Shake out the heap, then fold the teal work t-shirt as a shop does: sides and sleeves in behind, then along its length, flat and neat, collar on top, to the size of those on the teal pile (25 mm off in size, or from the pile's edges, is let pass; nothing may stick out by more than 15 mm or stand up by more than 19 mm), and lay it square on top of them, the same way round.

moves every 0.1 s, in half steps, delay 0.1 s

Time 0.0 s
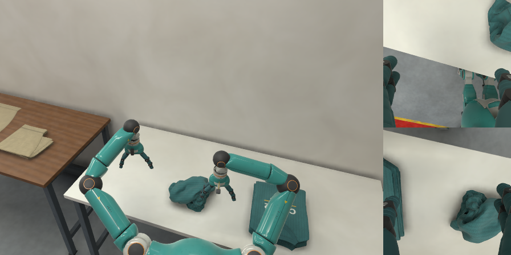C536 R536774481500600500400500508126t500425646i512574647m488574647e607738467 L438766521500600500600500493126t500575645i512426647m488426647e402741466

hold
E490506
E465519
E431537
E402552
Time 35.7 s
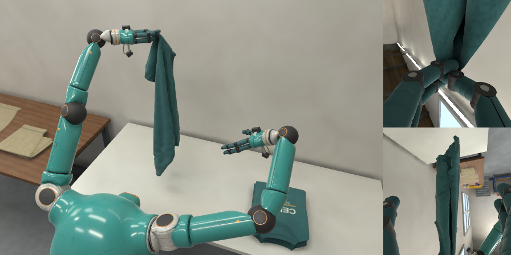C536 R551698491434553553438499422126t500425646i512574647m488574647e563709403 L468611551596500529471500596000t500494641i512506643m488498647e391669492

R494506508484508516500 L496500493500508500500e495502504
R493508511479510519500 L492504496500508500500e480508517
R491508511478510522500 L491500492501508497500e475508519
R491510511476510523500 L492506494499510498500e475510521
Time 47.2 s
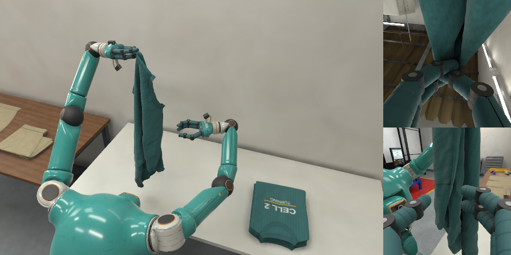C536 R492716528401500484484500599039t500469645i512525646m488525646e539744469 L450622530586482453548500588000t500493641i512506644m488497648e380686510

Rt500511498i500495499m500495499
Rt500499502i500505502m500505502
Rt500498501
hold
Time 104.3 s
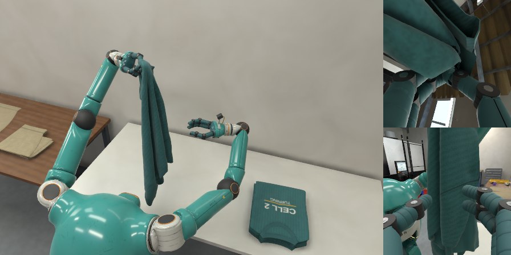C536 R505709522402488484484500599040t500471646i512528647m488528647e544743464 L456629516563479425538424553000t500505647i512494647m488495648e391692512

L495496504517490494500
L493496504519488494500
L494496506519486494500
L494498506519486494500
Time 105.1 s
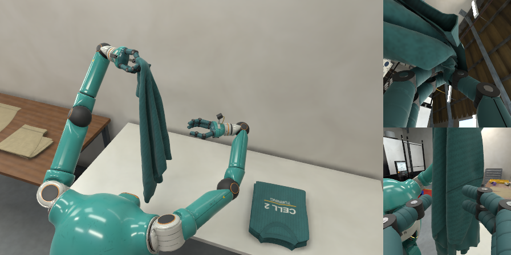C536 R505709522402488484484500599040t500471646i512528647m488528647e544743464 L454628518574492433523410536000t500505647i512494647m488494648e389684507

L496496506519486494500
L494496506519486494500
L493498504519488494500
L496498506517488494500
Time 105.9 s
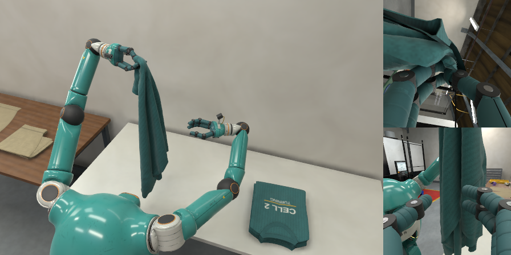C536 R505709522402488484484500599040t500471646i512528647m488528647e544743464 L452628521585502447510401513000t500504647i512494647m488494648e382683507

L496498506520488496500
L497498505520490496500
L496500506520490498500
L496498506521490500500
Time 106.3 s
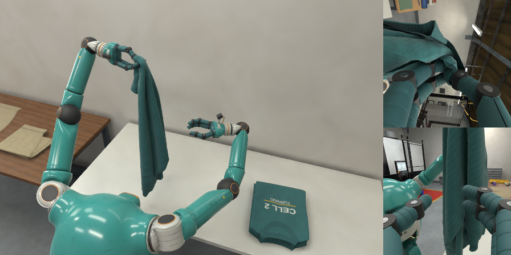C536 R505708522402488484484500599040t500471646i512528647m488528647e544743464 L451628523589507455507400499000t500504647i512494647m488494648e378682507

L496498506521490500500
L497498505521492500500
L497500505522492497500
L497500505522492497500
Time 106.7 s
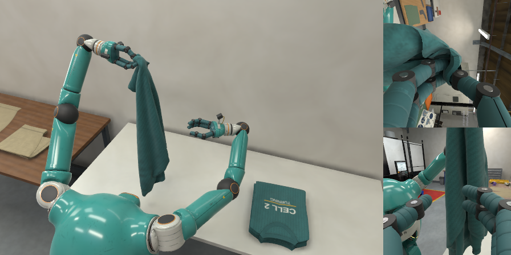C536 R505708522402488484484500599040t500471646i512528647m488528647e544743464 L450628524592513463507402483000t500504647i512494647m488494648e377680505

L496500508521490500500
L497498505521490500500
L499498503521492500500
L497498505521492500500
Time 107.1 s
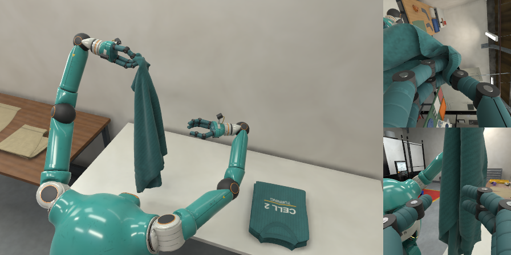C536 R505708522402488484484500599040t500471646i512528647m488528647e544743464 L450628526594518472508406468000t500504647i512494647m488494648e374679505

L497498505520490498500
L498500507520490498500
L498500507520492498500
L499498504518494498500
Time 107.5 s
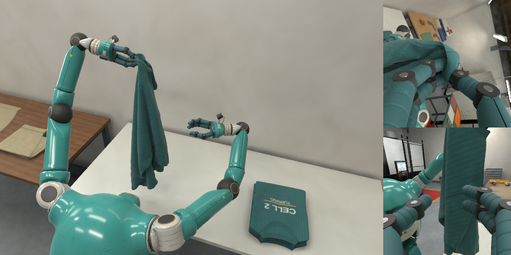C536 R505709522402488484484500599040t500471646i512528647m488528647e544743464 L450628527596520481510412454000t500504647i512494647m488494648e371679504

L498500501513496500500
L500500500506496500500
hold
hold
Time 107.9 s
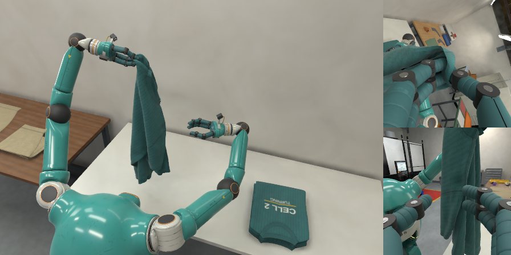C536 R505708522402488484484500599040t500471646i512528647m488528647e544743464 L450628528597521486511416448000t500504647i512494647m488494648e369679504

hold
hold
hold
hold
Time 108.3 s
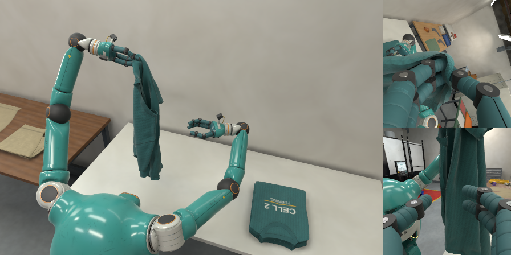C536 R505709522402488484484500599040t500471646i512528647m488528647e544743464 L450628528597521486511415448000t500504647i512494647m488494648e369679504

hold
hold
hold
hold
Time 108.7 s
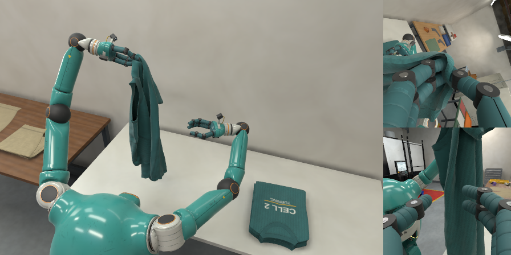C536 R505709522402488484484500599040t500471646i512528647m488528647e544743464 L449628528597521486511415448000t500504647i512494647m488494648e369679504

hold
hold
hold
hold
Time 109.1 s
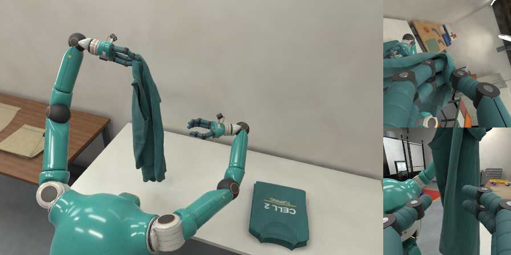C536 R505708522402488484484500599040t500471646i512528647m488528647e544743464 L449628528597521486511415448000t500504647i512494647m488494648e369679504

hold
hold
hold
hold
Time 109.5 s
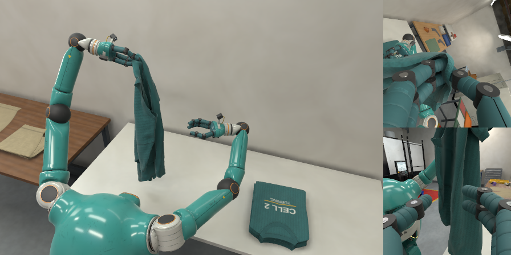C536 R505709522402488484484500599040t500471646i512528647m488528647e544743464 L449628528597521486511415448000t500504647i512494647m488494648e369679504

hold
hold
hold
hold
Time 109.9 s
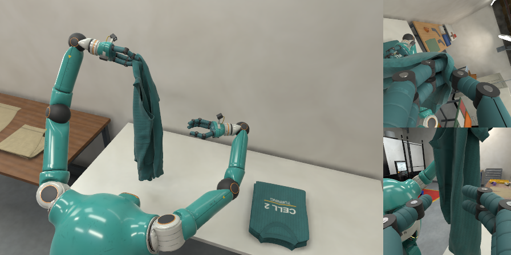C536 R505709522402488484484500599040t500471646i512528647m488528647e544743464 L449628528597521486511415448000t500504647i512494647m488494648e369679504

hold
hold
hold
hold
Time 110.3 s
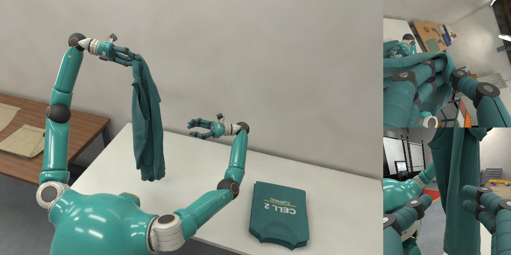C536 R505708522402488484484500599040t500471646i512528647m488528647e544743464 L449628528597521486511415448000t500504647i512494647m488494648e369679504

hold
hold
hold
hold
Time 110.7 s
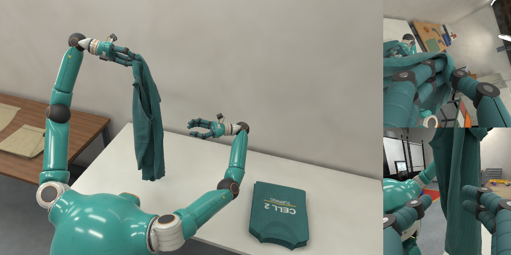C536 R505709522402488484484500599040t500471646i512528647m488528647e544743464 L449628528597521486511415448000t500504647i512494647m488494648e369679504

hold
hold
hold
hold
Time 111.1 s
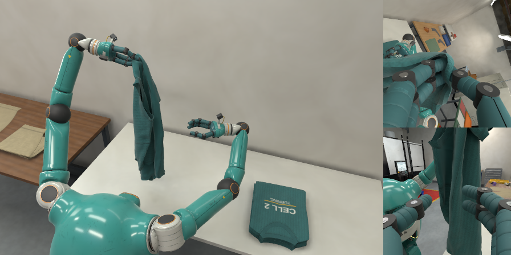C536 R505709522402488484484500599040t500471646i512528647m488528647e544743464 L449628528597521486511415448000t500504647i512494647m488494648e369679504

hold
hold
hold
hold
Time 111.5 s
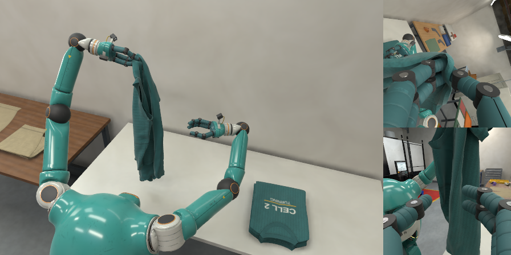C536 R505709522402488484484500599040t500471646i512528647m488528647e544743464 L449628528597521486511415448000t500504647i512494647m488494648e369679504

hold
hold
hold
hold
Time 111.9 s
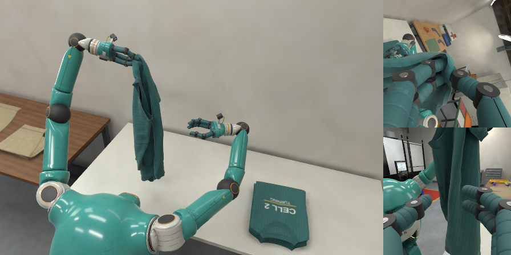C536 R505709522402488484484500599040t500471646i512528647m488528647e544743464 L449628528597521486511415448000t500504647i512494647m488494648e369679504

hold
hold
hold
hold
hold
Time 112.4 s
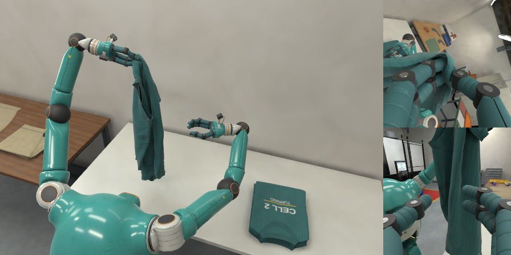C536 R505709522402488484484500599040t500471646i512528647m488528647e544743464 L449628528597521486511415448000t500504647i512494647m488494648e369679504

hold
hold
hold
hold
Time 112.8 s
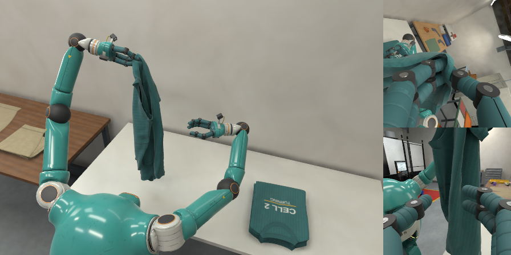C536 R505709522402488484484500599040t500471646i512528647m488528647e544743464 L449628528597521486511415448000t500504647i512494647m488494648e369679504

hold
R502500499500502500500 L499498504500496500500
R504502499500504500500 L498498507497490499500
R505502496500508500500e507516489 L499498509496484499500
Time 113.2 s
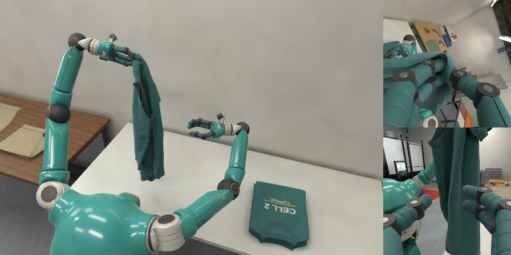C536 R506709522402488485484500599040t500471646i512528647m488528647e545743464 L449628528597521488512415448000t500504647i512494647m488494648e369679504

R505502496500510500500e510520486 L501500515496480499500
R507500496499510498500e512516486 L501498515497478499500e471498495
R510502497499510498500e512516486 L501500516496478499500
R509500495501510497500e510516486 L500496513495478497500
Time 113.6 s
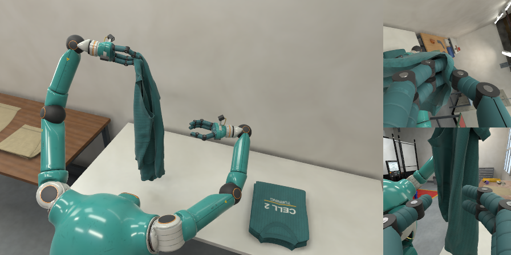C536 R507709522401489491491501600040t500471646i512528647m488528647e547746461 L449628532598521502519414453000t500504647i512494647m488494648e364679504

R507502496501510497500e508516485 L501498515496476499500
R507504496499510498500e508516485 L501500516496476499500
R507502496500510500500e508516485 L502498514496478499500
R508502498499510498500e508516487 L501500516496478499500
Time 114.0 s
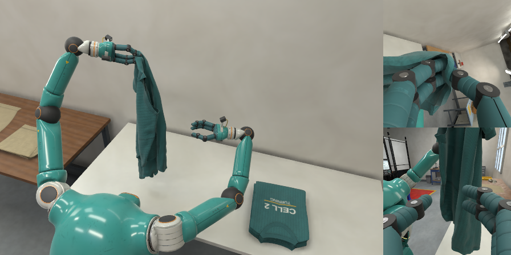C536 R509709521400491499499500600040t500471646i512528647m488528647e549749458 L450627535596520518526412460000t500504647i512494647m488494648e360678502

R506502498499510498500e506516487 L501498515496476499500
R505502496499510498500 L502500514496476499500
R505500496502510499500 L504496511497478497500
R505504496501510497500 L503500516495478497500
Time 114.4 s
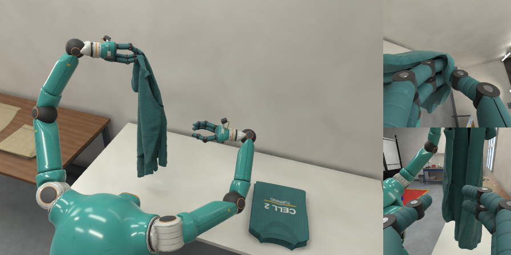C536 R510710520401492507507500600040t500471646i512528647m488528647e550753455 L450627539592521533531411468000t500504647i512494647m488494648e358676500

R504504499499510498500 L503500516496478499500
R503500497499512498500 L503498516497476499500
R503502497500512500500 L505498515497476499500
R505502496500510500500 L504498513497478497500
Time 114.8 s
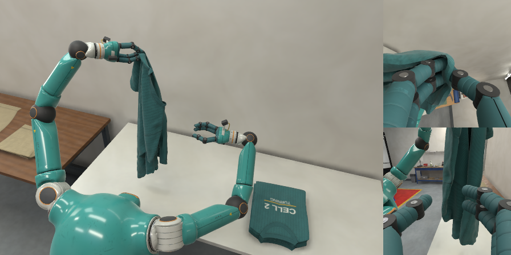C536 R511710520401493515515500599040t500471646i512528647m488528647e553754451 L451627543585521548535409476000t500504647i512494647m488494648e358674498

R504504499499510498500 L504500513497478497500
R502502499499512498500 L505502515499476496500
R504502499500512500500 L505500515499476496500
R504502499500512500500 L507500515499478496500
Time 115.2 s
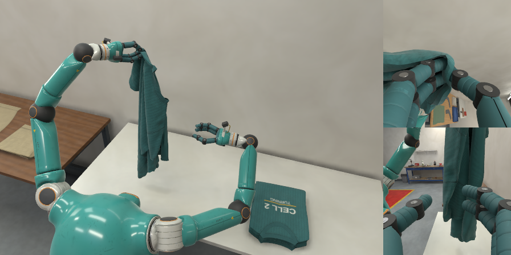C536 R512711520403494523523500597040t500471646i512528647m488528647e555756446 L451627546577519561536408484000t500504647i512494647m488494648e359671495

R504504499499512498500 L507498515499478496500
R504502501499512498500 L505500515499476496500
R503502501500512500500 L505500515498476494500
R503502501500512500500 L507500515498478494500
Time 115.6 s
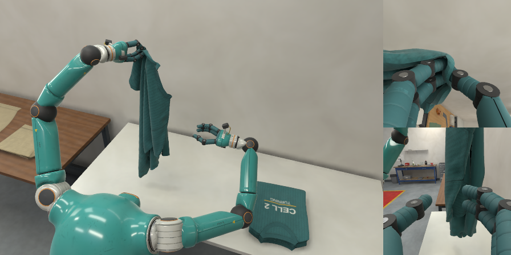C536 R513712520405495532532500595040t500471646i512528647m488528647e557758442 L452627550566518573536407491000t500504647i512494647m488494648e362669493

R503504501499512498500 L505498515499478496500
R503502501499510498500 L507498515497478497500
R503504501500510500500 L507500515497476497500
R503504501500512500500 L507500517499476496500
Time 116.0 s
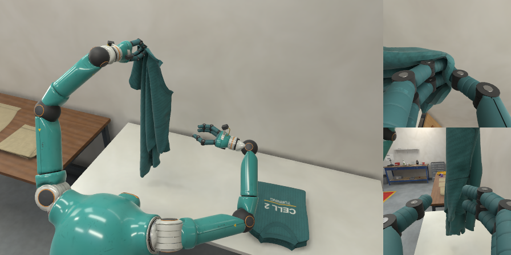C536 R514712521408496540540500592040t500471646i512528647m488528647e559759438 L453627554553518583534406499000t500504647i512493647m488494648e367666490

R501502502499512498500 L507500515499478496500
R501502502499510498500 L506500511499482496500
R501502502500506500500 L503498510499486498500
hold
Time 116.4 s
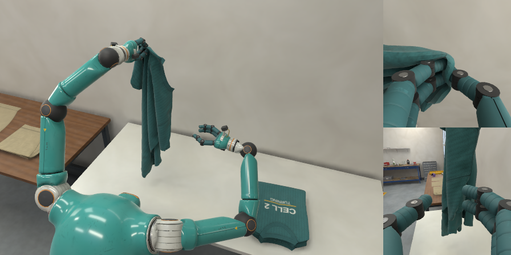C536 R514713521412496547547500588040t500471646i512528647m488528647e560759434 L454627557541518590531405505000t500504647i512493647m488494648e374664488

R500500500500502500500 L501500502
R500500500
hold
hold
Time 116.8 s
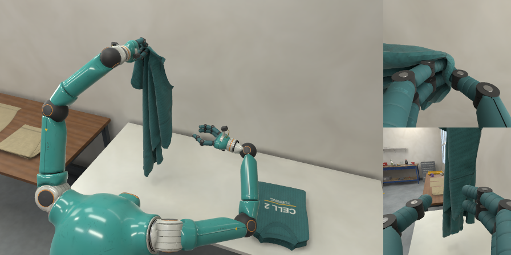C536 R514713522412496548548500588040t500471646i512528647m488528647e560760434 L454627557539518590531405506000t500504647i512493647m488494648e376664488

hold
hold
hold
hold
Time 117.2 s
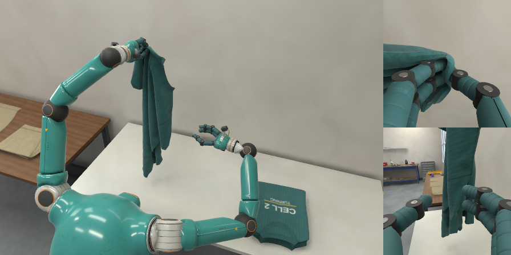C536 R514713522412496548548500588040t500471646i512528647m488528647e560760434 L455627557539518590531405505000t500504647i512493647m488494648e376664488

hold
hold
hold
hold
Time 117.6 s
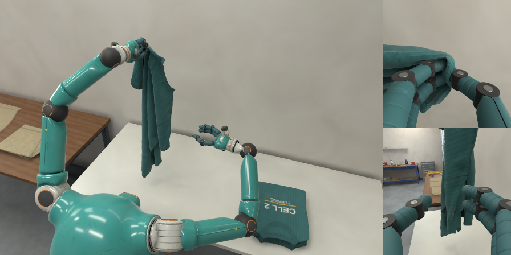C536 R514713522412496548548500588040t500471646i512528647m488528647e560760434 L455627557539518590531405505000t500504647i512493647m488494648e376664488

hold
hold
hold
hold
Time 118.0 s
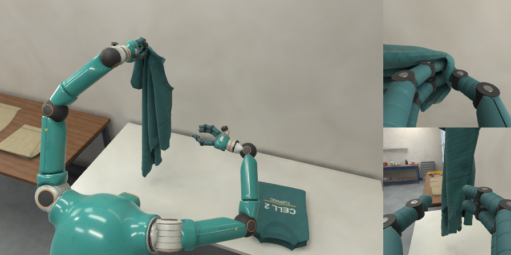C536 R514713522412496548548500588040t500471646i512528647m488528647e560760434 L455627557539518590531405505000t500504647i512493647m488494648e376664488

hold
hold
hold
hold
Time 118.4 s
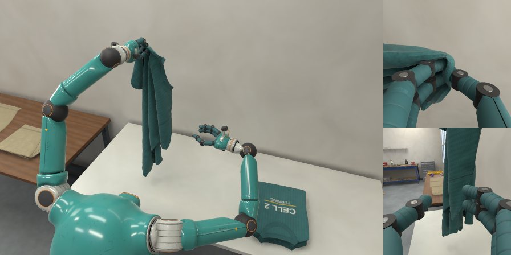C536 R514713522412496548548500588040t500471646i512528647m488528647e560760434 L455627557539518590531405505000t500504647i512493647m488494648e376664488

hold
hold
hold
hold
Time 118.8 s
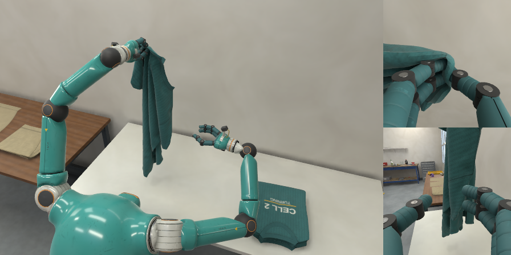C536 R514713522412496548548500588040t500471646i512528647m488528647e560760434 L455627557539518590531405505000t500504647i512493647m488494648e376664488

hold
hold
hold
hold
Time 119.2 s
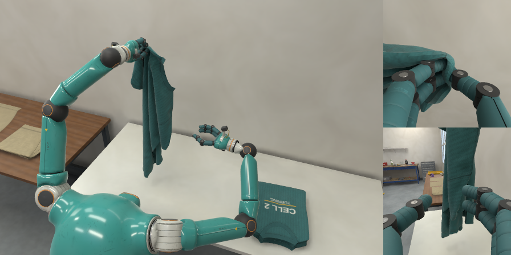C536 R514713522412496548548500588040t500471646i512528647m488528647e560760434 L455627557539518590531405505000t500504647i512493647m488494648e376664488

hold
hold
hold
hold
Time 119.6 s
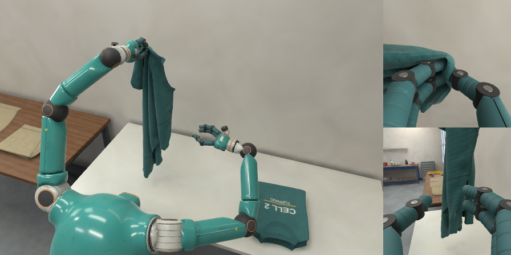C536 R514713522412496548548500588040t500471646i512528647m488528647e560760434 L455627557539518590531405505000t500504647i512493647m488494648e376664488

hold
hold
hold
hold
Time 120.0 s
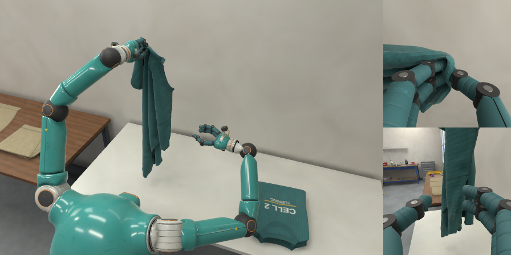C536 R514713522412496548548500588040t500471646i512528647m488528647e560760434 L455627557539518590531405505000t500504647i512493647m488494648e376664488

hold
hold
hold
hold
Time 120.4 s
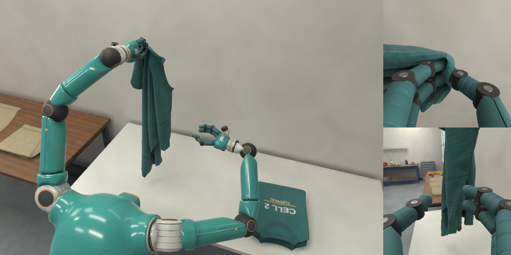C536 R514713522412496548548500588040t500471646i512528647m488528647e560760434 L455627557539518590531405505000t500504647i512493647m488494648e376664488

hold
hold
hold
hold
hold
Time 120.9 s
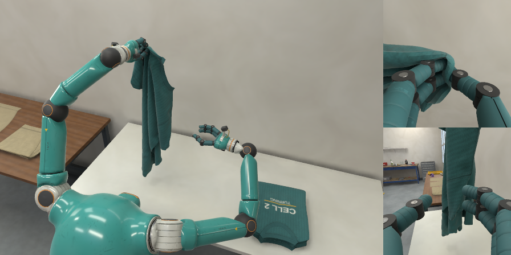C536 R514713522412496548548500588040t500471646i512528647m488528647e560760434 L455627557539518590531405505000t500504647i512493647m488494648e376664488

hold
hold
hold
hold
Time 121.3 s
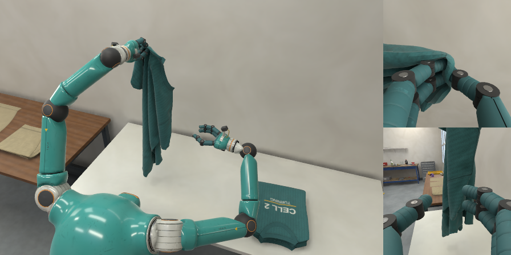C536 R514713522412496548548500588040t500471646i512528647m488528647e560760434 L455627557539518590531405505000t500504647i512493647m488494648e376664488

hold
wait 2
R498500501500498500500 L499500498499504498500
R498500501500496500500 L498500494501510497500
R496500499500494500500 L496500493502514499500
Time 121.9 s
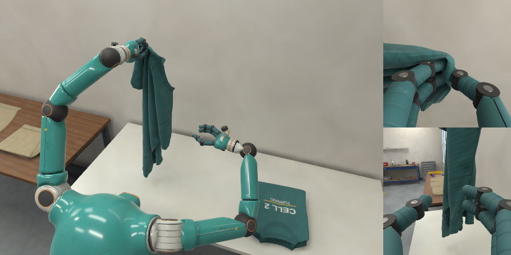C536 R514713522412496547547500588040t500471646i512528647m488528647e560760434 L455627557541518589530405505000t500504647i512493647m488494648e375664488

R493500498500492500500 L496498493500518500500
R493500498500492500500 L498498492500522500500
R494498500500492500500 L498500492502522499500
R494498500500492500500 L497500490501520497500
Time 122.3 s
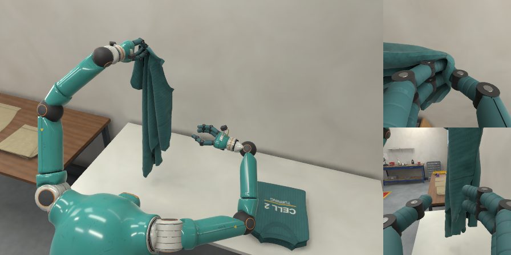C536 R513713521409496542542500591040t500471646i512528647m488528647e559760436 L454627555553517583531405500000t500504647i512493647m488494648e370666491

R494500500500492500500 L497500490499520498500e473510507
R494500500500492500500 L497500490500522500500
R494498500500494500500 L499500490502522499500
R493500498500492500500 L498502492501520497500
